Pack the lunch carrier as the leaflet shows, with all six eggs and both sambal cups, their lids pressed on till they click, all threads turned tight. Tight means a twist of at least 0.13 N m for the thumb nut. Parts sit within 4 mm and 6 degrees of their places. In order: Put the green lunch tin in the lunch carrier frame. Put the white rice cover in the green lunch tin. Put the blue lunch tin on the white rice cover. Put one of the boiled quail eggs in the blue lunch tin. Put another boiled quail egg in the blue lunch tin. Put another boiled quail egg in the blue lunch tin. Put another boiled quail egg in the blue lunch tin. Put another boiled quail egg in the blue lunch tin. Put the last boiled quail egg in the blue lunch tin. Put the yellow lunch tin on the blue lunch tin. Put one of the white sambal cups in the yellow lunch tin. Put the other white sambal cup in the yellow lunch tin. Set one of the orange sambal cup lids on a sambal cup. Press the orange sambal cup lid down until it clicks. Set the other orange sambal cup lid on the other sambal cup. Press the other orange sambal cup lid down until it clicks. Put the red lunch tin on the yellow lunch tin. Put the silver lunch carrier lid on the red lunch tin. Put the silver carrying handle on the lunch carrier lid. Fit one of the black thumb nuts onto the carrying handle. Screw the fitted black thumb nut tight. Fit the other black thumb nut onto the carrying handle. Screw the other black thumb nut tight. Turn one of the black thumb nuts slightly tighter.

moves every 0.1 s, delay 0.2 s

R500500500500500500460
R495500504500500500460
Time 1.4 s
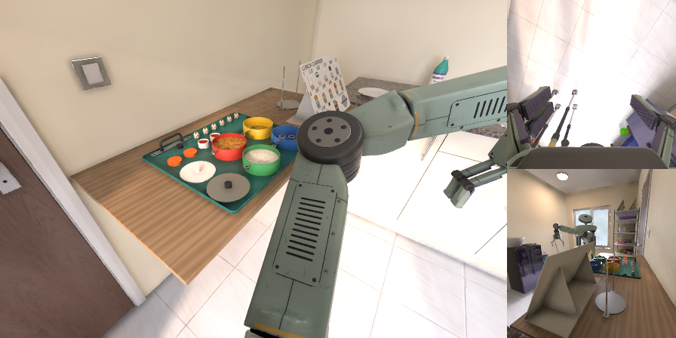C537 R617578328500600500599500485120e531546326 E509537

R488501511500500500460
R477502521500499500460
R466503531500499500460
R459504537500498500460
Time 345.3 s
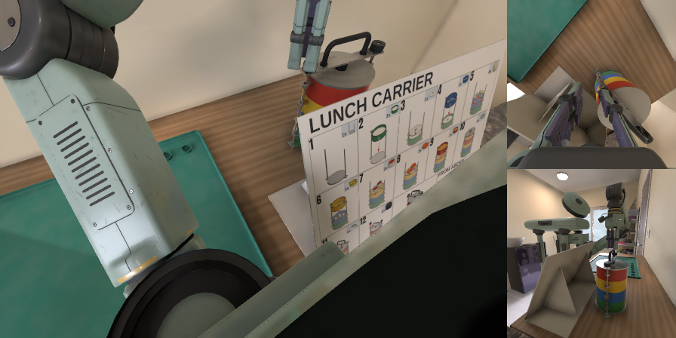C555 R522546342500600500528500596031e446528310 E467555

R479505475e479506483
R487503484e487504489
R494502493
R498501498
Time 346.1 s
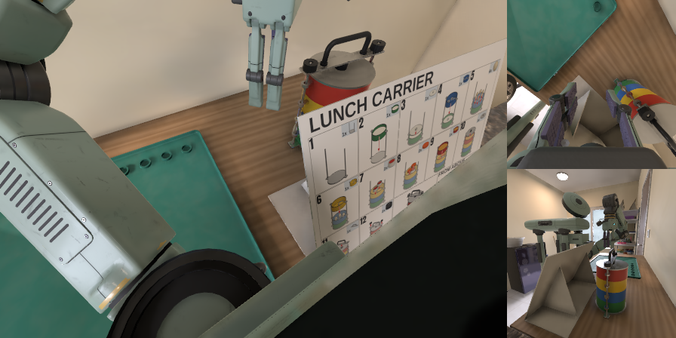C555 R507548324500600500528500596050e432531300 E467555

hold
hold
hold
hold
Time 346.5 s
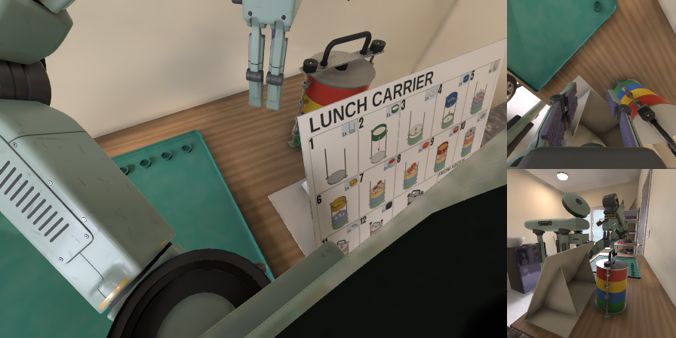C555 R507548324500600500528500596050e432531300 E467555

hold
hold
hold
hold
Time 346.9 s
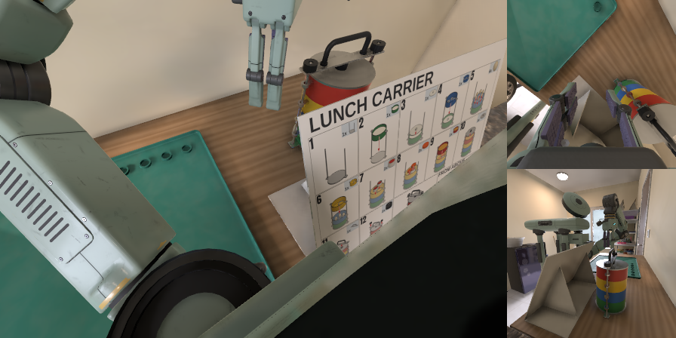C555 R507548324500600500528500596050e432531300 E467555

done
